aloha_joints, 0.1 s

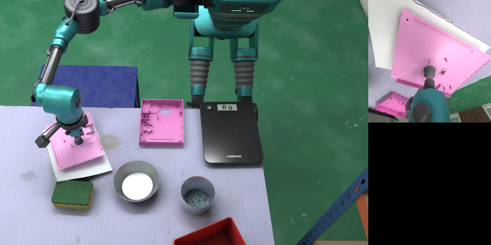R joints 129 68 -109 61 -81 80 -161, 491 -471 776, 0 0 -100, -46 -89 0, 0. Torso joints 298. Camera 1061 -220 1672, -58 4 -81, 1 100 4
[2.260, 1.184, -1.905, 1.057, -1.422, 1.391, -2.805, 0.00, 0.298]

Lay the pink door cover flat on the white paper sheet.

[2.208, 1.170, -1.904, 1.026, -1.410, 1.341, -2.826, 0.00, 0.298]
